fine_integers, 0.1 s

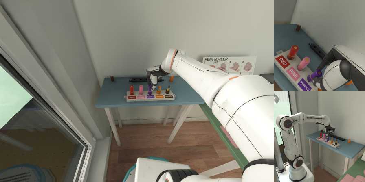R 550 140 84, 4 2 -100, 91 42 4, 9, tips 22 44 176, 22 85 178, 10 64 89, -15 61 79, -31 60 72. Base. Camera 22 168 515, 73 10 -67, 13 -99 0
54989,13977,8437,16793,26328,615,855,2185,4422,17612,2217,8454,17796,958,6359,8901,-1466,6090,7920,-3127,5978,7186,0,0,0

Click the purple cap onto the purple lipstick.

55040,13935,8453,16802,26351,562,0,2238,4665,17514,2268,8202,17696,946,6302,8964,-1421,6065,7953,-3043,5932,7229,0,-6,-1
